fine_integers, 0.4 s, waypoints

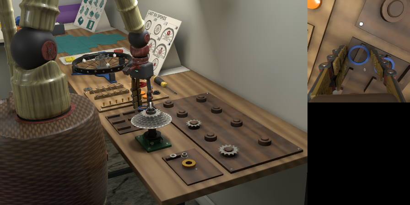R 434 323 834, 0 0 -100, 54 -84 0, 51. Camera -1 -1190 1487, 28 88 -38, 94 -32 -6
43398,32312,83415,30156,8760,-62,5060

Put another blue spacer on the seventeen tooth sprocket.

43446,32317,83433,30155,8760,-49,3787
